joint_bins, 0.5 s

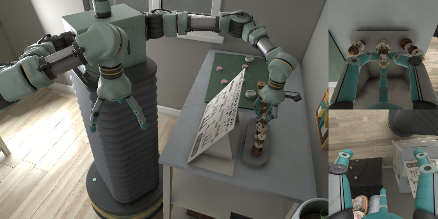R joints 105 37 -78 111 -119 133 119, 424 -158 370, 0 0 -100, 0 100 0, 142, tips 0 -82 147, 71 41 147, -71 41 147. L joints 97 53 -108 74 -110 94 -35, 555 428 169, 0 0 -100, 90 -44 0, 25, tips 0 22 146, 19 -10 146, -16 -9 146. Torso joints 396. Base. Camera 946 -360 857, -63 44 -65, 58 82 0

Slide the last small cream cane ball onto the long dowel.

128 128 128 128 128 128 128 255 128 128 128 128 128 128 128 128 128 129 128 128 128 128 129 128 60 128 139 131 140 120 133 117 120 133 128 128 128 128
